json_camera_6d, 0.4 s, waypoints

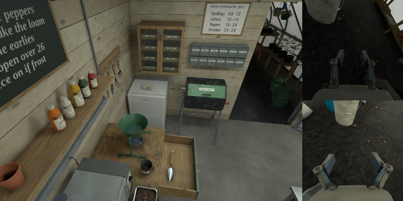R 3380 -4806 9361, 17 93 -33, -90 1 -43, 96. L 3713 -4759 9299, -58 80 -16, -81 -58 3, 48. Base. Camera 2193, -1 -80 -60
{"right": {"position": [3.380, -4.806, 9.361], "rotation": [0.395, -0.365, -0.843, -0.903, 0.011, -0.429], "gripper": 0.096}, "left": {"position": [3.713, -4.759, 9.299], "rotation": [0.068, -0.150, -0.986, -0.815, -0.579, 0.032], "gripper": 0.048}, "base": [0.000, 0.000, 0.000]}

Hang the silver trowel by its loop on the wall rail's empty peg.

{"right": {"position": [3.380, -4.806, 9.361], "rotation": [0.396, -0.364, -0.843, -0.903, 0.011, -0.429], "gripper": 0.096}, "left": {"position": [3.713, -4.759, 9.299], "rotation": [0.067, -0.150, -0.986, -0.815, -0.579, 0.032], "gripper": 0.048}, "base": [0.114, -0.009, -0.113]}
